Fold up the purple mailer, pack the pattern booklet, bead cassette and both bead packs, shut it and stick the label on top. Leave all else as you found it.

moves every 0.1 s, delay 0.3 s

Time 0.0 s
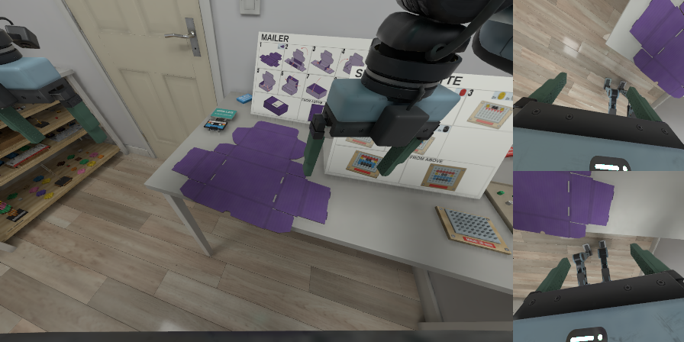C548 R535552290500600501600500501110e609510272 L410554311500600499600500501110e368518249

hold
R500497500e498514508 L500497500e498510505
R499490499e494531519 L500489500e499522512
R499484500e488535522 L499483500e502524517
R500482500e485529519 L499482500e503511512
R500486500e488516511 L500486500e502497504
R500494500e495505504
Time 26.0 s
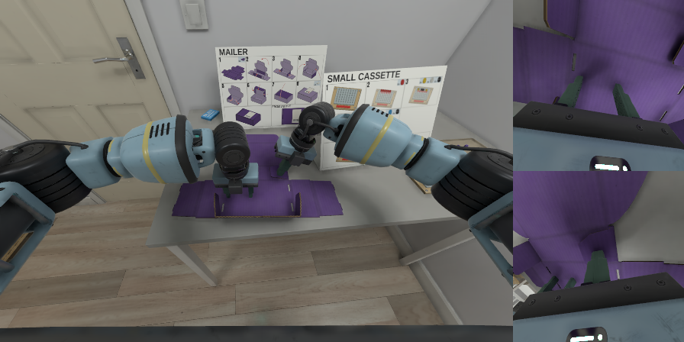C548 R517609340466594500594534502000e592558288 L486613320499599511600501502057e414555289

R509475507496500495500
R509486509494499491500
R508493510493498488500
R508496510493498487500
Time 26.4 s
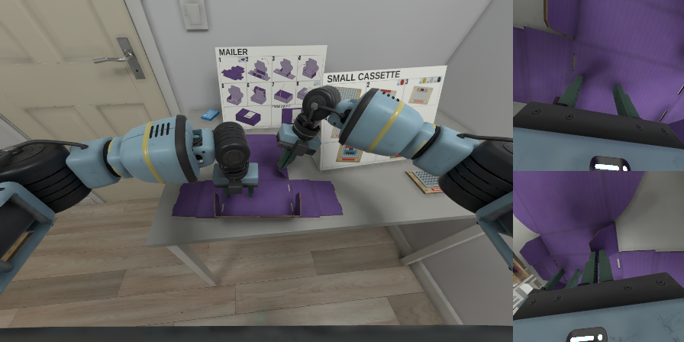C548 R520596341469595498595531501019e591551289 L486613320499599511600501502057e414555289

R509498511493499486500
R510498511492499486500
R509498510493499488500
R506499506496499492500
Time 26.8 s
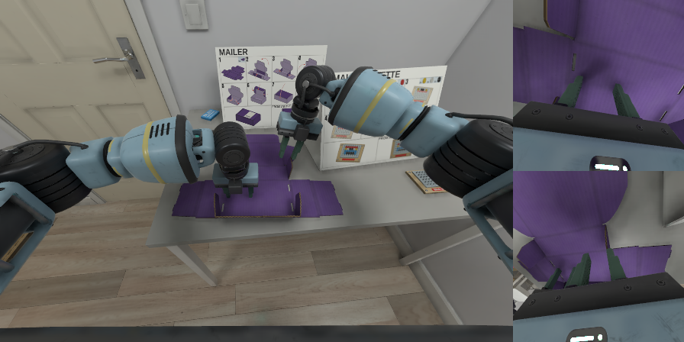C548 R524593345486598488599515501030e578545293 L486613320499599511600501502057e414555289

R502500503
hold
hold
hold
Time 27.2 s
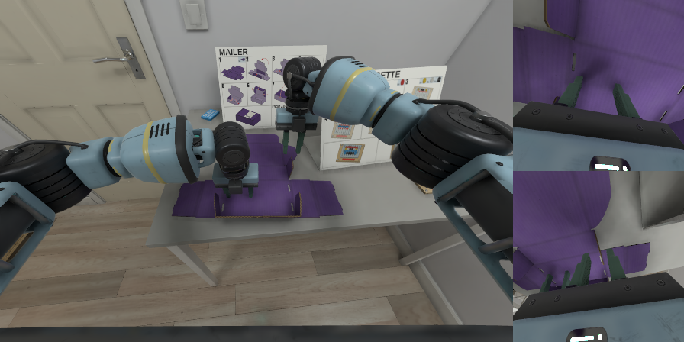C548 R527592348500598479600500502030e568543294 L486613320499599511600501502057e414555289

hold
R500502501
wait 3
R500513500
R500525498
R499529497
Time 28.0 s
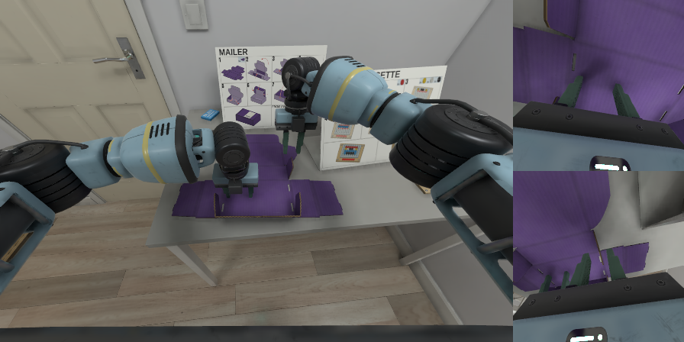C548 R527592348501598480600500502030e568543294 L486613320499599511600501502057e414555289

R498525497
R499516498
hold
hold
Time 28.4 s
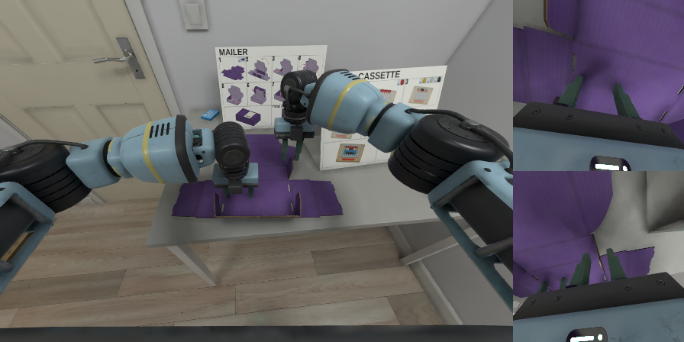C548 R526601346501598480600500502030e569548294 L486613320499599511600501502057e414555289

R500501502500500500496
hold
R500501501499499500496
hold
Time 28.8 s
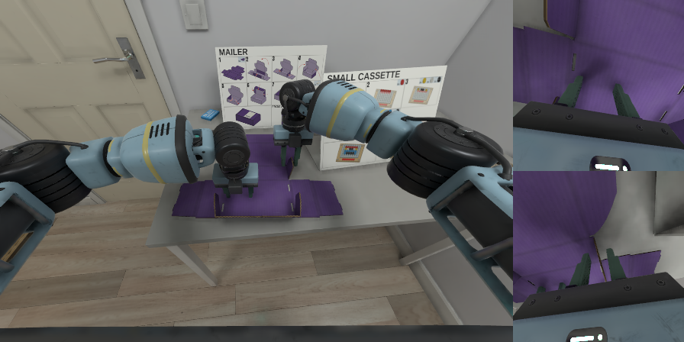C548 R526604346501598480600500502030e570549294 L486613320499599511600501502057e414555289

R500501502500500500496
hold
R500501501500500500496
hold
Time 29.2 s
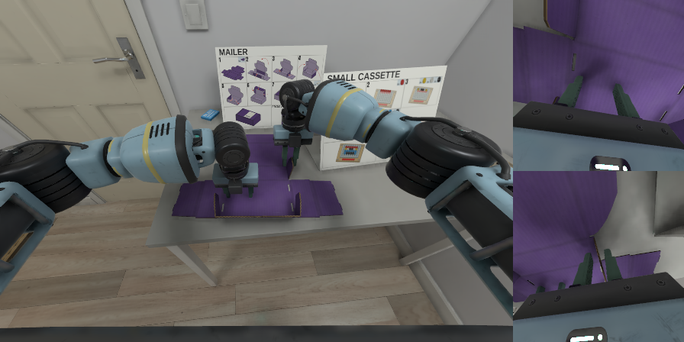C548 R526604346501598479600500502018e569549294 L486613320499599511600501502057e414555289

R500501501500500500496
hold
R501501502500500500497
hold
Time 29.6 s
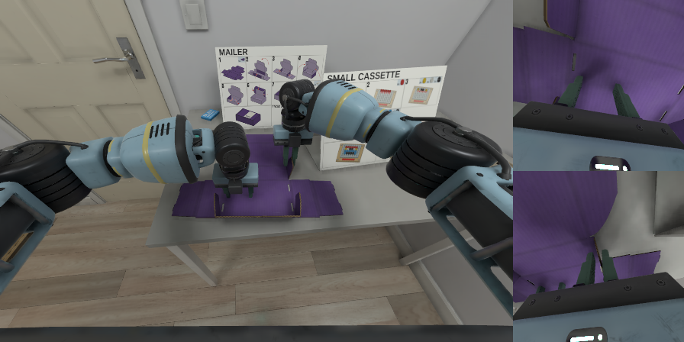C548 R526604346501598479600500502010e569549294 L486613320499599511600501502057e414555289

R501501502500500500497
hold
R502501502
hold
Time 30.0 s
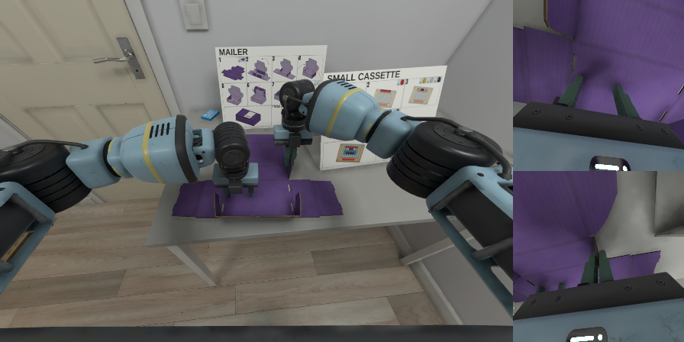C548 R526604346500598480600500503003e570549294 L486613320499599511600501502057e414555289

hold
R502501502499500499505
R502501501501500499500
R502497498506500499500
R502494493512500500500
R502492488515499500500e538490494
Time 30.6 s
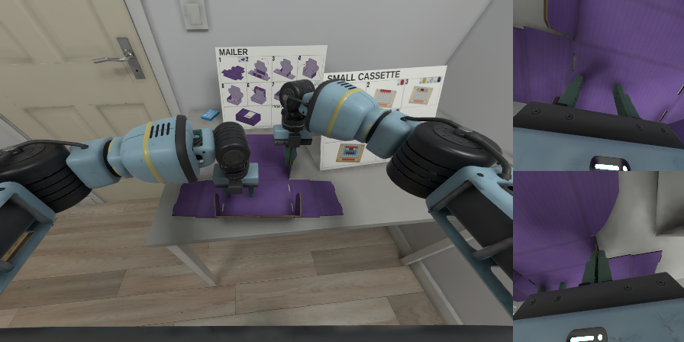C548 R526604346500598480600500502003e570549294 L486613320499599511600501502057e414555289

R500491485516499500500
R499492483517499500500
R498494481517499501505
R497497480517498501500
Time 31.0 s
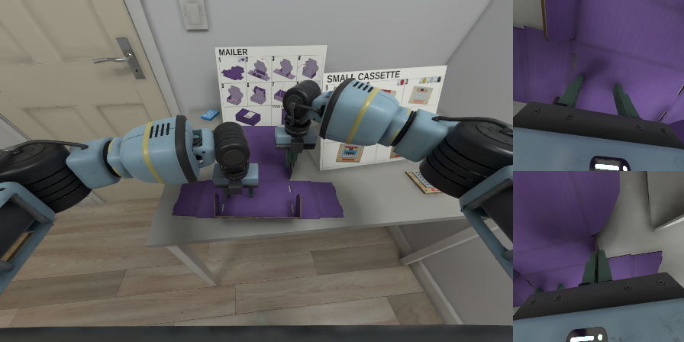C548 R526601341501600503600499501003e586546291 L486614319500599511600500500057e413555289

R496501480517498501500
R496506479515498501505
R496512479514498500500
R495518479513498500500
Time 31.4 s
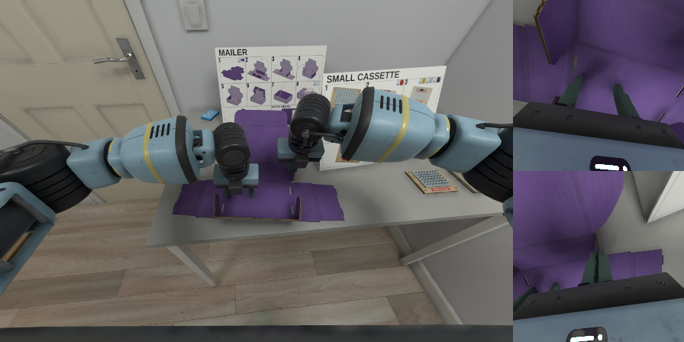C548 R527599335500594533600499500004e597545287 L486614319499599510600500500057e413555289

R496524479512497501500
R496522484508497501500
hold
hold
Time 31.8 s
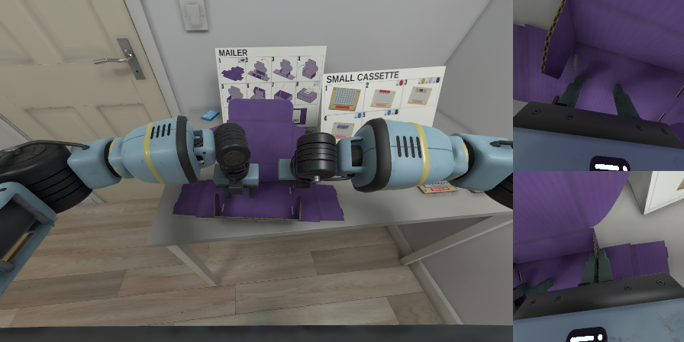C548 R527603327500584555600499500004e602548285 L486614320499599511600501501056e414555290

hold
R496507500498498500504 L497493497501506500500
R496508500 L496473494501514501500
L497456493502517501500e491474500
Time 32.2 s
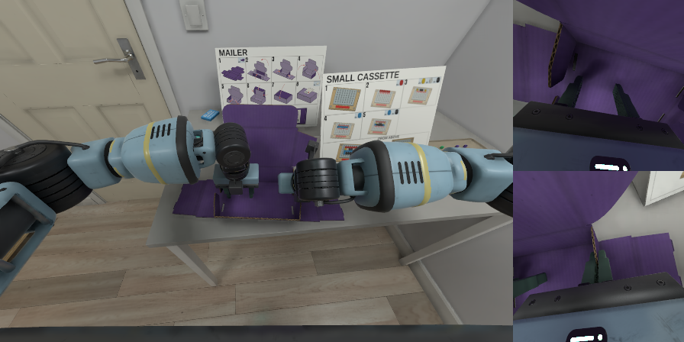C548 R527605325500582557600500500003e602550284 L486614320499599511600501501056e414555290

R500507499 L497454491503518501540e491471499
L494466491502522503540
L492481492501527505540
L491492492501531506540
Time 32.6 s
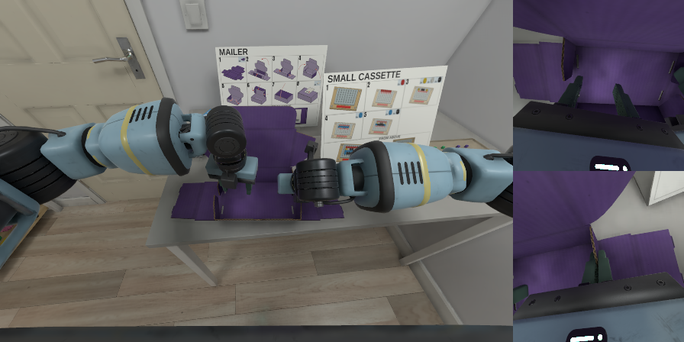C548 R526606325499582557600500502003e602550284 L485598316500599514597503477056e410545289

L490496493502532506540
L490499493502532507540
L489499492502532507531e491494496
L489499492501533507500e488493495
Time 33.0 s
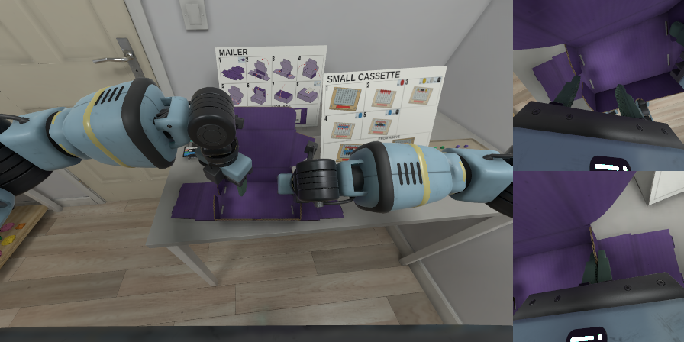C548 R526606325499582557600500502003e602550284 L481592312499599516577511437079e406542288

L490499493501532506500e490494495
L491501493501531506500
L491505494501529506500
L494516496499518503500
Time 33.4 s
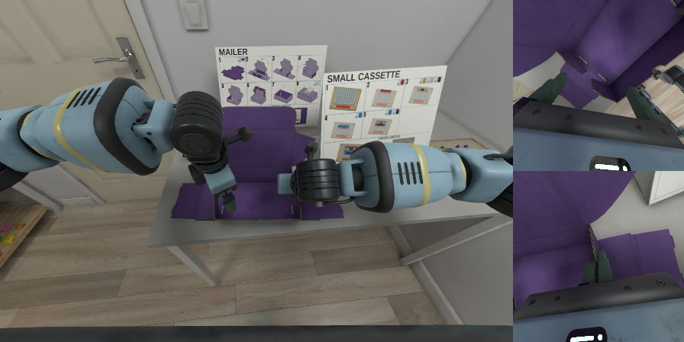C548 R526606324499582557600500502003e602550284 L476592308498598519536518409110e402539285

L498524500497506501500
L500518508497500500500
L500508517
L500508522500499500500
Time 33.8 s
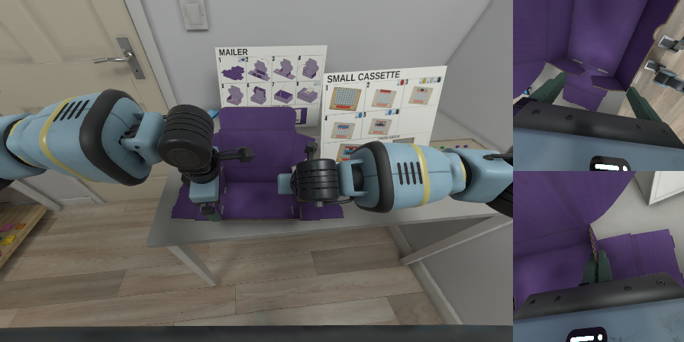C548 R526606325499582557600500502003e602550284 L474597306499598518508518402110e399542284

L500511523
L500516515
L500522506503498501500
L500527501
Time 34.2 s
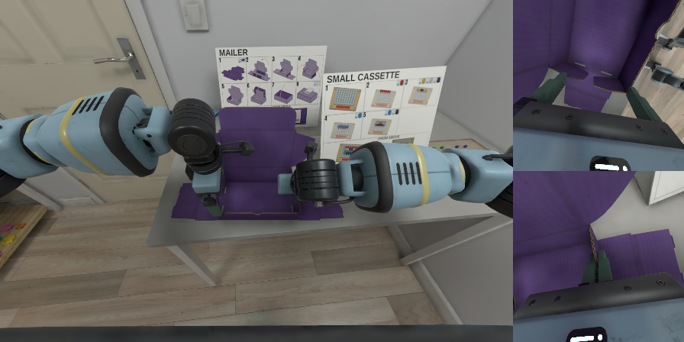C548 R526606325499582557600500502003e602550284 L474597313500599512507512401110e400542285

L500530501504498501494e500509500
L500530505e500508500
L499528511e500511500
L499528513509498501494
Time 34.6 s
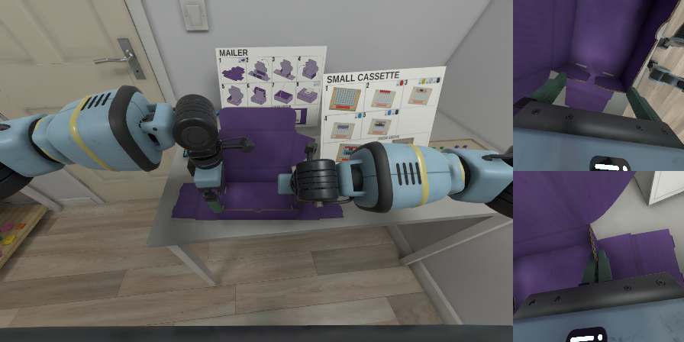C548 R526606325499582557600500502003e602551285 L474598312500600507507507400108e401543286

L499528512
L499528509509497502497
hold
hold
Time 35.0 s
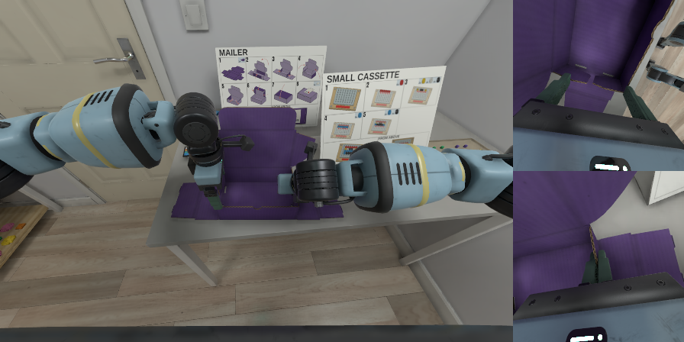C548 R526606325499582557600500502003e602550285 L474597314500600505507505400099e401543286

L499512504511497501514
L499498497
L499488480513495501500
L500481467513494501500
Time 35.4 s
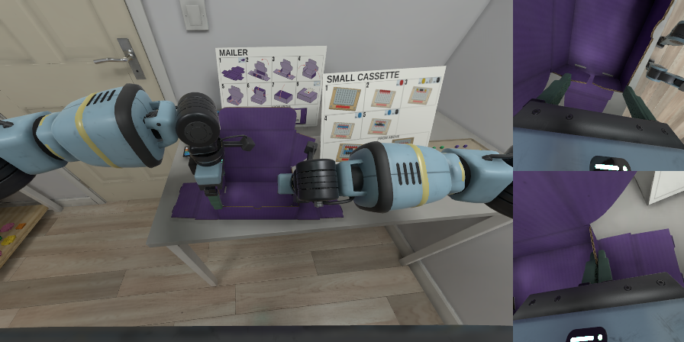C548 R526606325499582557600500502003e602550284 L474597313499600506507506400100e401542286

L500485475509496500500e496486497
L499495492e497492498
hold
L500501501
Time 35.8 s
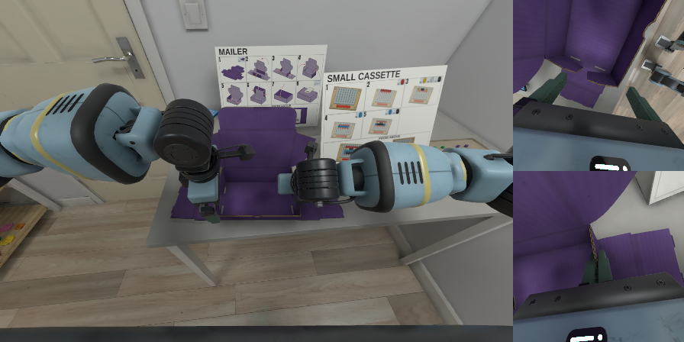C548 R526606325499583556600500502003e602550284 L474591302497598520512520403110e399538284

hold
hold
hold
L501501500
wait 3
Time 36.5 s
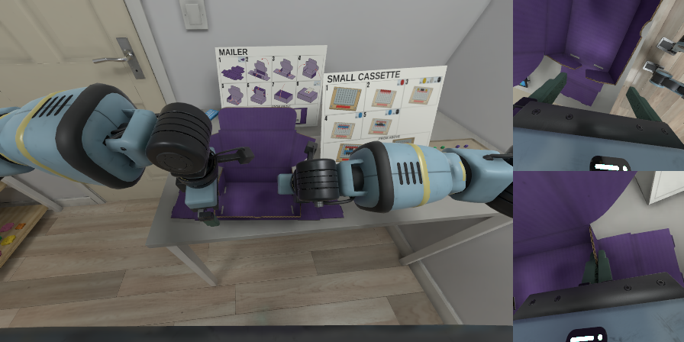C548 R526606324499583556600500502003e602550284 L474591302497598521513521403110e399538284

R500507500 L500508502499500500500
R500508500 L500516503498500500500
L500519502497500500500
R500508500 L500518503
L500511510499500499500
